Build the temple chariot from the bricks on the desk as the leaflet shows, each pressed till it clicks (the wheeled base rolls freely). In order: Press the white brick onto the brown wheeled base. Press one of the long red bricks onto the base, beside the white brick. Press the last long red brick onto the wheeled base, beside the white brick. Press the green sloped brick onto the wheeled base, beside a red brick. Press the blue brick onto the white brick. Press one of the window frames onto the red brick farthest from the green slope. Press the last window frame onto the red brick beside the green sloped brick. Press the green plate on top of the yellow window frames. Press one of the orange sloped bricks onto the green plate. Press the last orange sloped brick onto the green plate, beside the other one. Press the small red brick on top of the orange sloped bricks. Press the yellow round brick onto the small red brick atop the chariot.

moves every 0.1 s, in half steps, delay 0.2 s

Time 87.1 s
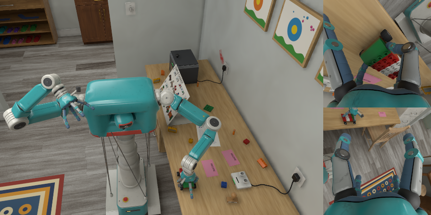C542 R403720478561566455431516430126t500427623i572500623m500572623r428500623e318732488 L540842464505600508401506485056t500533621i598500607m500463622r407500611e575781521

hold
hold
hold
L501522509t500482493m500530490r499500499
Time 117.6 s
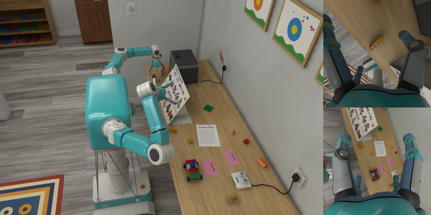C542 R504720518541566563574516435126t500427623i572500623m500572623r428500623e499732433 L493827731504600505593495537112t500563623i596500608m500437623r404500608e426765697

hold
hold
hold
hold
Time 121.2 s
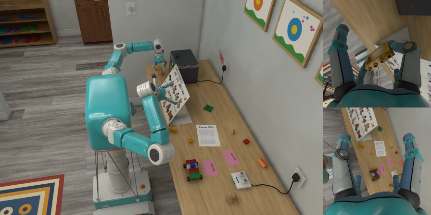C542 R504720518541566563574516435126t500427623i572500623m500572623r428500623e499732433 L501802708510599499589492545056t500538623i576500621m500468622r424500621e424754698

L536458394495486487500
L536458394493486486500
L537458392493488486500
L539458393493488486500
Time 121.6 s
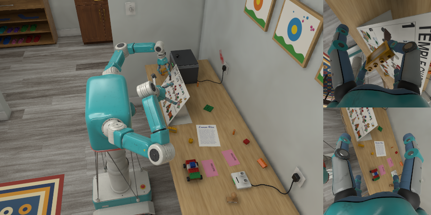C542 R504720518541566563574516435126t500427623i572500623m500572623r428500623e499732433 L509794687519598497583485553056t500538623i576500621m500468622r424500621e429754697

L539456393493486486500e569520481
L536456394493486486500
L536456394491486485500
L536458394491488485500
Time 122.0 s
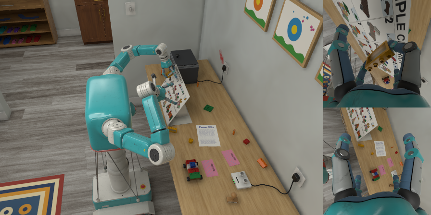C542 R504720518541566563574516435126t500427623i572500623m500572623r428500623e499732433 L519784660531595495575479563056t500538623i576500621m500468622r424500621e442758694

L537458392490488487500
L537456392490488487500
L538456395491488485500
L536458396491488485500
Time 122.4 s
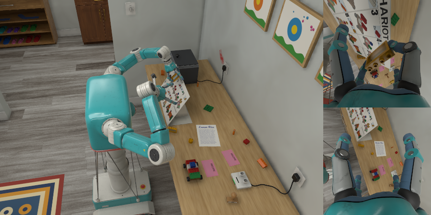C542 R504720518541566563574516435126t500427623i572500623m500572623r428500623e499732433 L528775636542591493566476572056t500538623i576500621m500468622r424500621e460758686

L536458396490488487500
L535460402489490489500
L527466420493492491500
L519474441495494491500
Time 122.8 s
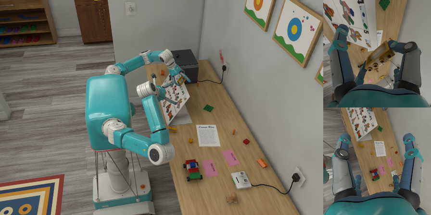C542 R504720518541566563574516435126t500427623i572500623m500572623r428500623e499732433 L537766612551585491556474579056t500538623i576500621m500468622r424500621e477755671

L509484469
L501494492
hold
hold
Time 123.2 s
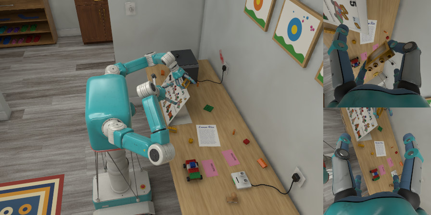C542 R504720518541566563574516435126t500427623i572500623m500572623r428500623e499732433 L542761599556582490551475582056t500538623i576500621m500468622r424500621e485752661

hold
B500500495
B500500485
B500500471
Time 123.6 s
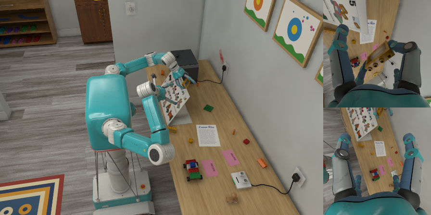C542 R504720518541566563574516435126t500427623i572500623m500572623r428500623e499732433 L542761599556582490551475582056t500538623i576500621m500468622r424500621e485752661

L497496497 B500499460
R497498497 B500498453
L501498498 B500496445
L501500498 B500495437
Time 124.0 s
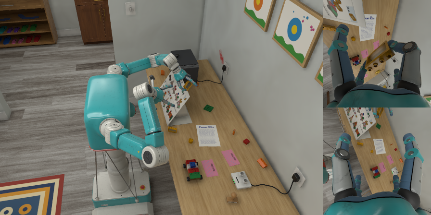C542 R502720514544566561571516431126t500427623i572500623m500572623r428500623e490732428 L545761593556582487555475579056t500538623i576500621m500468622r424500621e493752657

B500493431
B501491429
L500498498 B501488427
R500498498 B500486426
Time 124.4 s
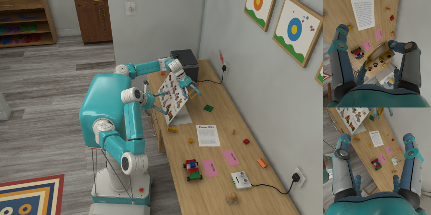C542 R494720500555566551555516418126t500427623i572500623m500572623r428500623e466732419 L551761569552582476570475567056t500538623i576500621m500468622r424500621e511752643

B501484427
B502481425
R500498498 B503479429
B504477437
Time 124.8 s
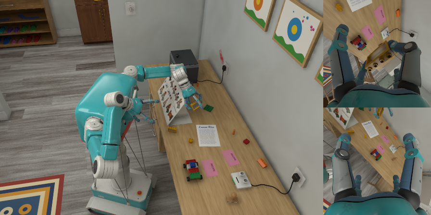C542 R483720489564566539538517409126t500427623i572500623m500572623r428500623e436732414 L552761545546582467582475552056t500538623i576500621m500468622r424500621e531752623

B504474447
B503472460
R503498501 B503470465
B502469468
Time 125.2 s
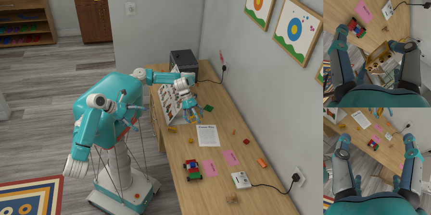C542 R467720477572566522515516402126t500427623i572500623m500572623r428500623e407732415 L548761514537582456592475530056t500538623i576500621m500468622r424500621e545752598

B502467483
L501496504 B501467489
L498496505
hold
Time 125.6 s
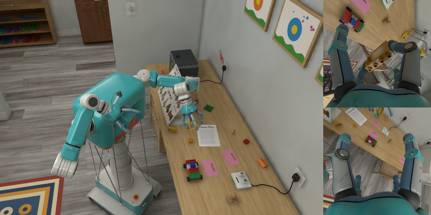C542 R462720473574566515506517402126t500427623i572500623m500572623r428500623e396732417 L546761502532582453594475521056t500538623i576500621m500468622r424500621e550752587

hold
R501498502
hold
hold
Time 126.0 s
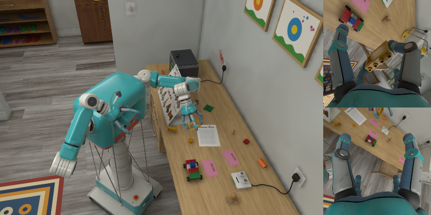C542 R461720473574566515505516401126t500427623i572500623m500572623r428500623e396732417 L546761502532582453595475521056t500538623i576500621m500468622r424500621e551752587

L499536498509500505500 B500500500
L500578496518500512500
L499602492521500515500
L501608493523498514500
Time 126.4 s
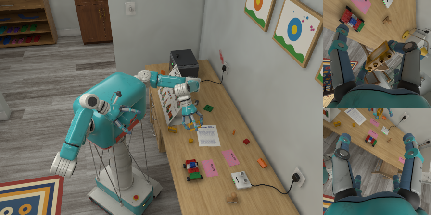C542 R461720473574566515505516401126t500427623i572500623m500572623r428500623e396732417 L546764502531584455595476520056t500538623i576500621m500468622r424500621e551753586

L500612494524498516500
L501612493524498516500
L501612491524500516500
L499610492524500516500
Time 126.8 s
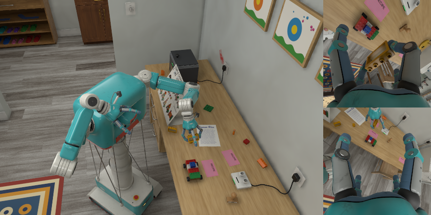C542 R462720473574566515505516401126t500427623i572500623m500572623r428500623e396732417 L546789501521593471597484517056t500538623i576500621m500468622r424500621e549763583

L499608492524498516500
L501600493521498515500
L500584496518500512500
L498560496514500507500
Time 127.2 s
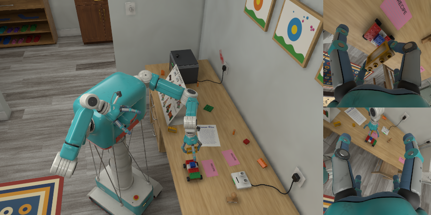C542 R462720473574566515505516401126t500427623i572500623m500572623r428500623e396732417 L546814499509599489598493516056t500538623i576500621m500468622r424500621e545773576

L499528498
L500506500
hold
hold
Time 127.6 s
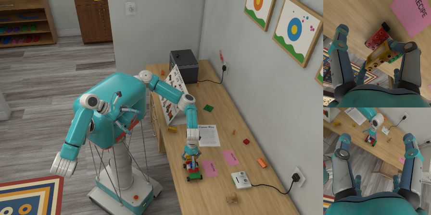C542 R462720473574566515505516402126t500427623i572500623m500572623r428500623e396732417 L546828499502600500599498516056t500538623i576500621m500468622r424500621e541778571

L502498506
L508502510
L506514508m500547468
L502524504
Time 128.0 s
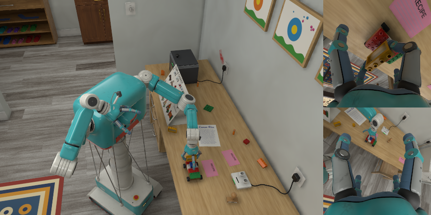C542 R462720473574566515505516402126t500427623i572500623m500572623r428500623e396732417 L546828499503600500599497516056t500538623i576500621m500468622r424500621e541778572

L499522498
L498514496
L499510498
L498506501
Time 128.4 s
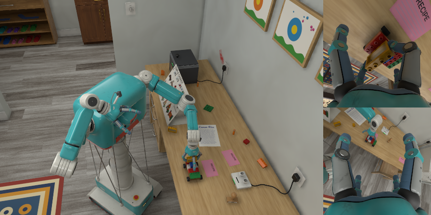C542 R462720473574566515505516402126t500427623i572500623m500572623r428500623e396732417 L547833500503600500599497516056t500538623i576500621m500468622r424500621e541780572

L498504501
L498504501
L499502503
hold
